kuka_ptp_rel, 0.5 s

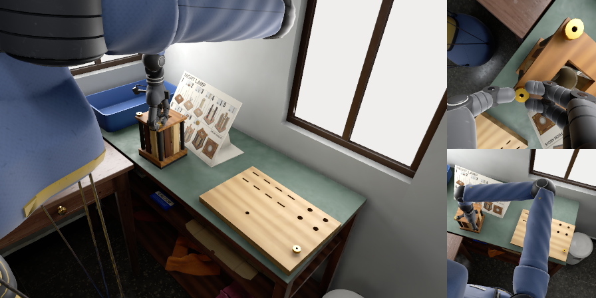R joints 83 9 -105 102 -75 -11 158, 609 127 962, 0 1 -100, 91 42 1, 14, tips 0 -21 159, 15 14 159, -15 16 159. Torso joints 910. Camera -178 -670 1611, 70 44 -56, 56 -83 5

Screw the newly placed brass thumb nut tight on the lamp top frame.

PTP_REL {A1 2.02, A2 -0.52, A3 -2.46, A4 0.41, A5 2.39, A6 1.45, A7 -0.35}
GRIP(11.2)
SET_thumb({thumb_x 0.0, thumb_y -2.8, thumb_z 2.2})
SET_index({index_x 0.0, index_y 0.5, index_z 1.1})
SET_torso({t1 1.2})
